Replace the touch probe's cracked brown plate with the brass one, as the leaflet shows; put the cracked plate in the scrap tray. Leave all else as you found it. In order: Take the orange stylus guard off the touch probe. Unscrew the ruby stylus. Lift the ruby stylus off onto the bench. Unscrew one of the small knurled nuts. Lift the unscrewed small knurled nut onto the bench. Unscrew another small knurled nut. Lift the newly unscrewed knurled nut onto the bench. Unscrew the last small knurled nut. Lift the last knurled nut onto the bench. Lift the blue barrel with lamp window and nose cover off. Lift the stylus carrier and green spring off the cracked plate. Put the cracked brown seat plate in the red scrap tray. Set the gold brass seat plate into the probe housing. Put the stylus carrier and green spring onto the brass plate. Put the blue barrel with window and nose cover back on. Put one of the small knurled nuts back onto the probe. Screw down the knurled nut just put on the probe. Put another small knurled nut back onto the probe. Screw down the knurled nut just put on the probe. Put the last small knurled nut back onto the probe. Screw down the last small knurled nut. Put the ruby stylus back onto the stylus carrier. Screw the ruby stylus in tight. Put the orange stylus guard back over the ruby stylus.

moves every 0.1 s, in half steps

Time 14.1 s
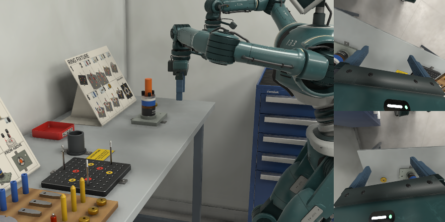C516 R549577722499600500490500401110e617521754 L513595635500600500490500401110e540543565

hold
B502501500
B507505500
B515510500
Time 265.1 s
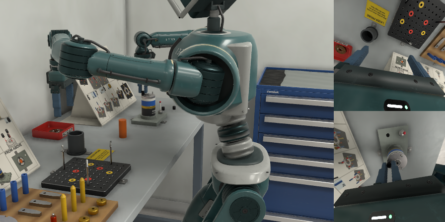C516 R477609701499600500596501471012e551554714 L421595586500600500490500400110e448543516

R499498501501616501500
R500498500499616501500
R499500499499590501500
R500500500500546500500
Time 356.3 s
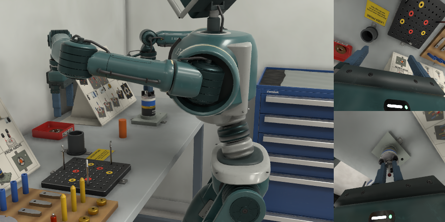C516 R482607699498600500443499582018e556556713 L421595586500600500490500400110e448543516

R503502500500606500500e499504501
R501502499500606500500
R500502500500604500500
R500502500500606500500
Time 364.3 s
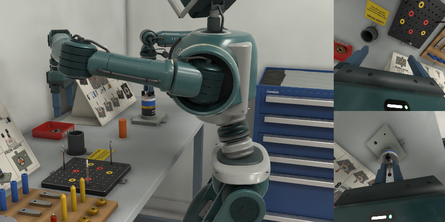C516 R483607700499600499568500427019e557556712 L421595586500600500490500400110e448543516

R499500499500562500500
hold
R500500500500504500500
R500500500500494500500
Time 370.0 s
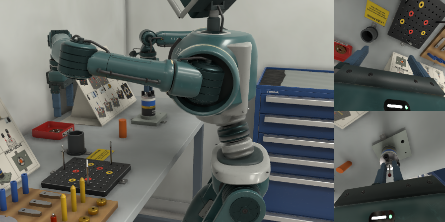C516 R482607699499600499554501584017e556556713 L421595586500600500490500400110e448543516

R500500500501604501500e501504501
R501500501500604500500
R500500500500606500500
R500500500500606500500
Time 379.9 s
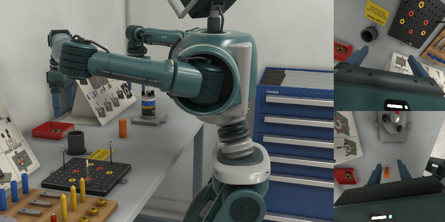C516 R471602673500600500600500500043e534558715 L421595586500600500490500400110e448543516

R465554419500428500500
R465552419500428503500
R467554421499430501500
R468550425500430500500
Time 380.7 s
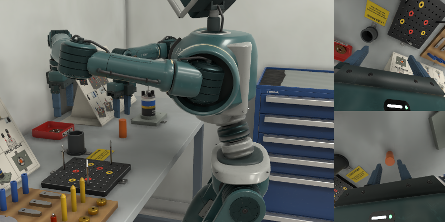C516 R460618649499600500561501579043e505565709 L421595586500600500490500400110e448543516

hold
hold
R500518503
R501536504
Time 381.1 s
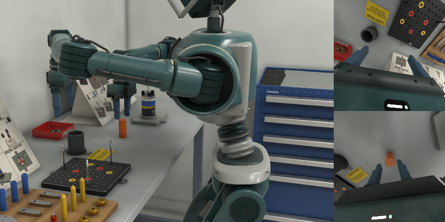C516 R460621649499600500561501579043e506566709 L421595586500600500490500400110e448543516

R503548503
R501550501e501512499
R500544500e499506499
R500530500
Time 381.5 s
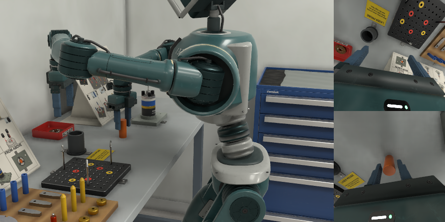C516 R460631649499600500561501579043e506568709 L421595586500600500490500400110e448543516

R500514500
R500506500
hold
hold
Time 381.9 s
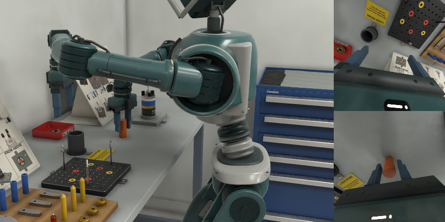C516 R460632649499600499561501579043e506569709 L421595586500600500490500400110e448543516

R500500500500498500460
R500500500500498500460
R500500500500500500461
hold
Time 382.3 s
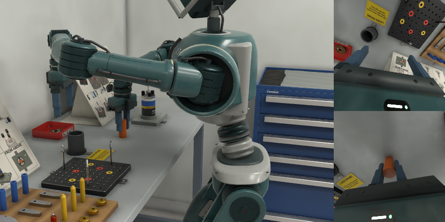C516 R460632649499600499561501579028e506569709 L421595586500600500490500400110e448543516

hold
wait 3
R500482500
R500460503
R504436513
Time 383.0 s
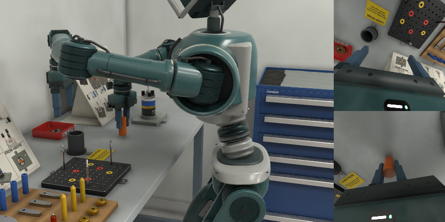C516 R460628650499600499561501579028e506568709 L421595586500600500490500400110e448543516

R511422526501498499500
R521420547
R528424562500498500500
R532430572500498500500
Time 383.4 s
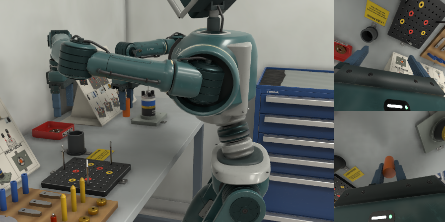C516 R464612659498600500560501580028e516561713 L421595586500600500490500400110e448543516

R533434577500496497500
R532434578
R532434578501498499500
R533434577
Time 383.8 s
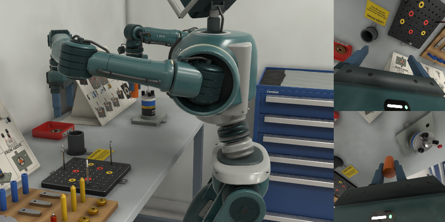C516 R471597675499600500558501581028e533557715 L421595586500600500490500400110e448543516

R535436578500498500500
R535436578
R532440575501498499500
R529460567501496499500
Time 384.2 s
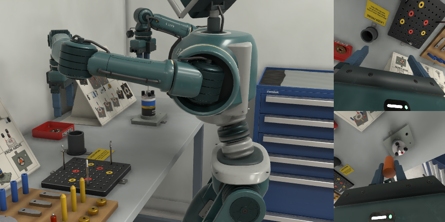C516 R479584691498600499557501582028e545556715 L421595586500600500490500400110e448543516

R524484555
R515516538501498499500
R508544520
R501558507e523506497
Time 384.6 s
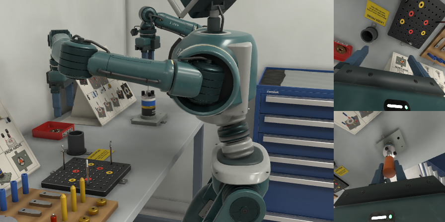C516 R482586699499600500555500583028e552556714 L421595586500600500490500400110e448543516

R500556500
R500550500
R500542500
R500524500
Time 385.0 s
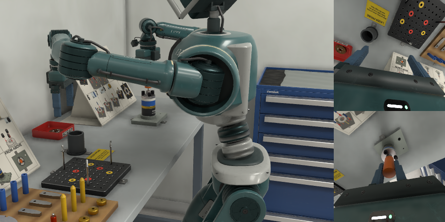C516 R482597700499600500555500583028e555556713 L421595586500600500490500400110e448543516

R500508500
hold
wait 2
R499502499
R500504497
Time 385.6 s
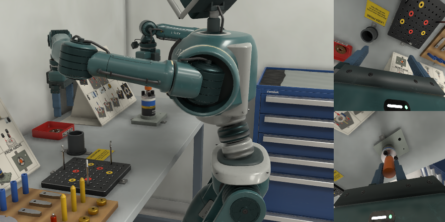C516 R482598700499600500556500583028e555556713 L421595586500600500490500400110e448543516

R500508497
R500510500
R500512500
R500512500
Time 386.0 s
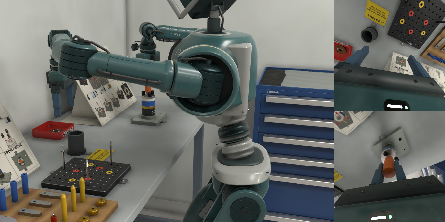C516 R482600699499600500556500583028e555556713 L421595586500600500490500400110e448543516

R500512500
R500512500
R500512500
R500510500500498500500
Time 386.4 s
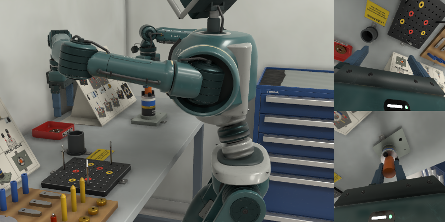C516 R482603699499600500556500583028e556556713 L421595586500600500490500400110e448543516

R500510500
R500512500
R500512500
hold
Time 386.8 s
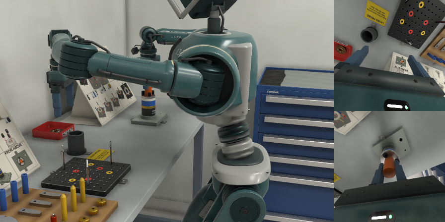C516 R482604699499600500555501583028e556556713 L421595586500600500490500400110e448543516

hold
hold
R500504500
R501498501
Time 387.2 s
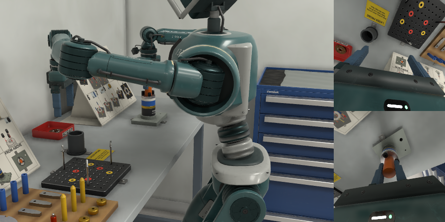C516 R482604699498600500555501583028e556556713 L421595586500600500490500400110e448543516

R501496501
hold
hold
R500500500500500500500
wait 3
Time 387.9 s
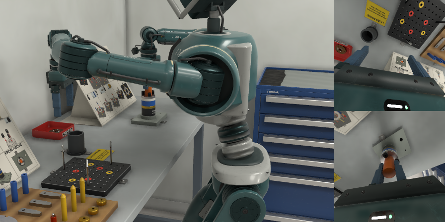C516 R482604699498600499555501584028e557556712 L421595586500600500490500400110e448543516

R500500500500500500515
hold
hold
hold
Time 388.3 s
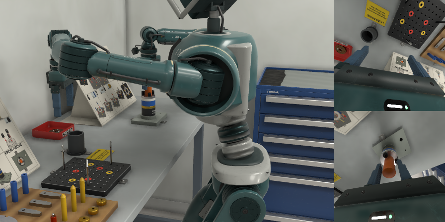C516 R482604699498600499555501584043e557556712 L421595586500600500490500400110e448543516

R500494500
R500478500501500499500
R500462500
R500452500
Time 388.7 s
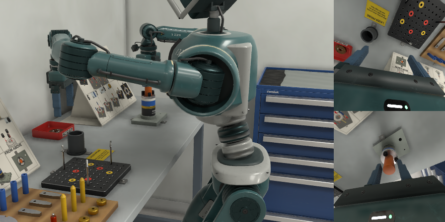C516 R483600699499600500555501584043e556556713 L421595586500600500490500400110e448543516

R503448500
R507444499
R517442494
R537444489499502499500
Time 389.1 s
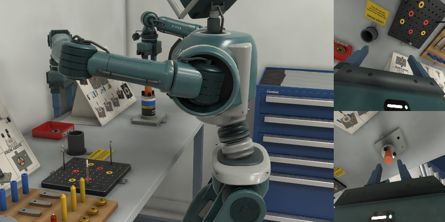C516 R484588699499600500555501584043e555556713 L421595586500600500490500400110e448543516

R551452486
R550464488
R537478489e528488489
R517490494
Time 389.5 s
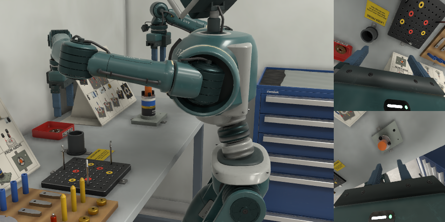C516 R494580696499600500556501583043e561555711 L421595586500600500490500400110e448543516

hold
hold
hold
hold
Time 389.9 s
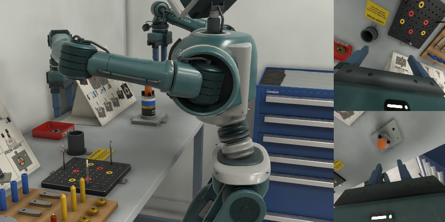C516 R494580696499600500555501583043e562555711 L421595586500600500490500400110e448543516

hold
R500500500
hold
hold
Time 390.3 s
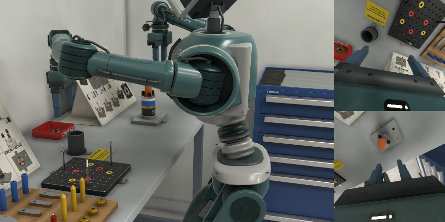C516 R494580696499600500555501583043e562555711 L421595586500600500490500400110e448543516

hold
hold
hold
hold
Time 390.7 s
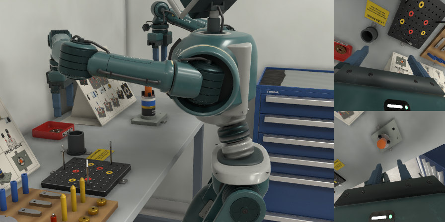C516 R494580696499600500555501583043e562555711 L421595586500600500490500400110e448543516

done
